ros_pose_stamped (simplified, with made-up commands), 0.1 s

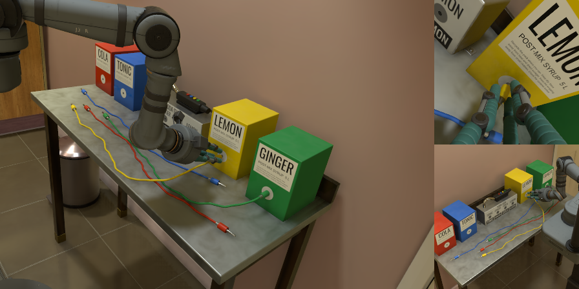R 611 -268 67, 88 2 -48, 48 2 88, 19. Camera -81 -893 605, 65 59 -47, 72 -68 15
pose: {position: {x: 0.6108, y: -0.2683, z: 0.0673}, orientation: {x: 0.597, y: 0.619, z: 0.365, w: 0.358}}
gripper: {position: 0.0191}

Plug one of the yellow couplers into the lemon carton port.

pose: {position: {x: 0.6259, y: -0.2495, z: 0.0683}, orientation: {x: 0.590, y: 0.617, z: 0.374, w: 0.364}}
gripper: {position: 0.0090}
